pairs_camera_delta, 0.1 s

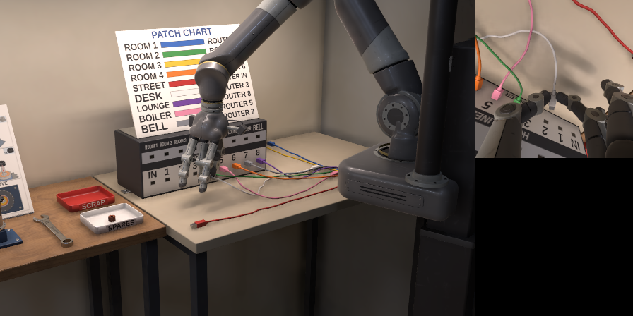R -78 37 1673, -6 94 35, -42 29 -86, 8, tips 0 -18 175, 30 95 177, 0 14 177, -30 95 176. Base. Camera 604, 0 -96 -29

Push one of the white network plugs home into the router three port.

position x=-4 y=+3 z=+24 rotation rx=+0.3 ry=+13.0 rz=+3.9 grip=-8 thumb thumb_x=+0 thumb_y=+24 thumb_z=-12 index index_x=+0 index_y=+1 index_z=+0 middle middle_x=+0 middle_y=-35 middle_z=-20 ring ring_x=+0 ring_y=+0 ring_z=+0 | base forward=+0 left=+0 turn_left=+0.0
